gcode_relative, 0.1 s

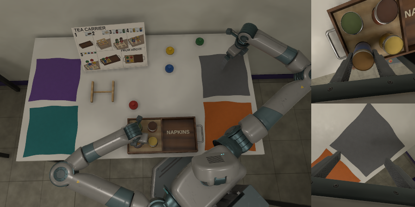R 403 -579 222, 0 0 -100, 0 -100 0, 128. L 404 111 103, 0 0 -100, -74 -67 0, 55. Base. Camera 170 171 1417, 24 -20 -95, -64 -77 0

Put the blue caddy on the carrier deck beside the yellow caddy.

T2 G91 G1 X0.1 Y0.0 Z-3.7 A0.0 B0.0 C0.0 S49.2
